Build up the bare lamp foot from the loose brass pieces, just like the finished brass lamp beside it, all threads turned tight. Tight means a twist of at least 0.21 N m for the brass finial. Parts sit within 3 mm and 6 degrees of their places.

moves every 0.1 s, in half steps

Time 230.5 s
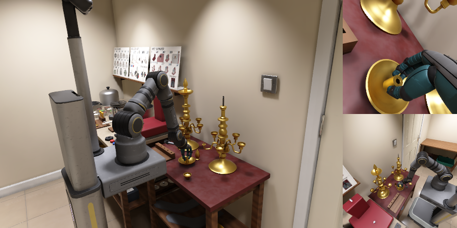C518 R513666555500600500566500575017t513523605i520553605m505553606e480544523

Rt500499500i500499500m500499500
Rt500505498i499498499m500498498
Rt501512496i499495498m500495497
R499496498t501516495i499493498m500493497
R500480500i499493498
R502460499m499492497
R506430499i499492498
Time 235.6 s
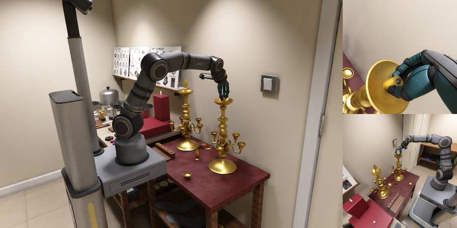C518 R562574540501600504566497575015t512525604i519552605m506553605e482522472

hold
hold
hold
R500498500t501507498i500497499m500496499
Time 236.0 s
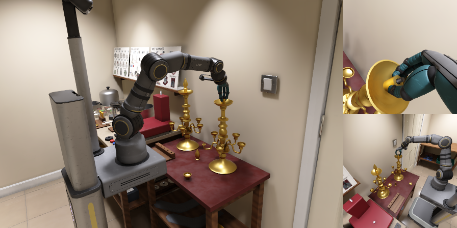C518 R562575540501600504566497575015t512525604i519552605m506553605e482522472

Rt501500500i500499500m500499500
Rt500499500i500501500m500501500
Rt500498500i499502500m500502500
Rt500498500i500502500
R501500497t500497500i500503500m500503500
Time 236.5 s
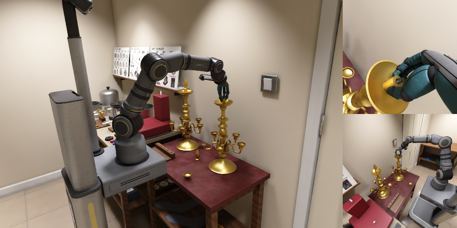C518 R562575540501600504566496575020t512522604i519554605m506555606e482522472

Rt500494500i500507500m500507499
hold
Ri500505500
hold
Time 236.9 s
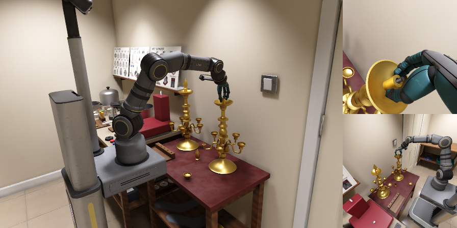C518 R562575540501600504566497575032t512517604i520561605m506562605e482522472

hold
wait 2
R500482500t500494500i500506500m499506500
R497464499500498500500t500489500i500511500m499511500e495498496
R479446492500494500500e479490492
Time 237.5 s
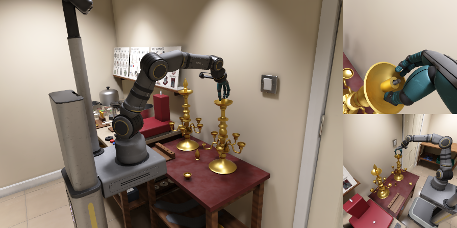C518 R561571539501600504565496576047t512510604i520569605m505570605e482522472

R456446480500488500500e456480484
R423472464498480501500
R400504456497472499500
R398542455497472502500e377462551
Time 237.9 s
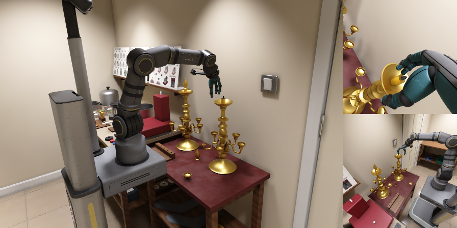C518 R548567533502600503555496583054t512506604i520573605m505573605e470517470

R410566460497474502500e380476612
R425582467498478504500e405494623
R433594469500480500500
R440608468500482500500
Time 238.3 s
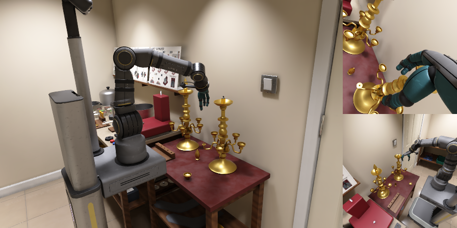C518 R534582528501600502543498590054t512506604i520573605m505573605e452514488

R447622468498484501500
R454628473498486501500
R461632477498486501500
R464632477498488501500e586508397
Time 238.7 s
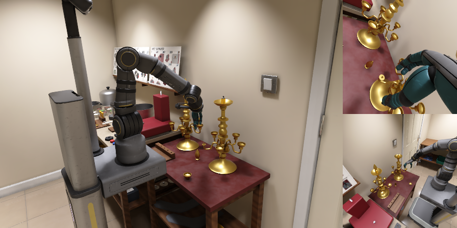C518 R525606523500600502535498594054t512506604i520573605m505573605e456514481

R464632477498488501500e607526378
R465630479499488498500
R463632480499488498500
R463632480497488499500
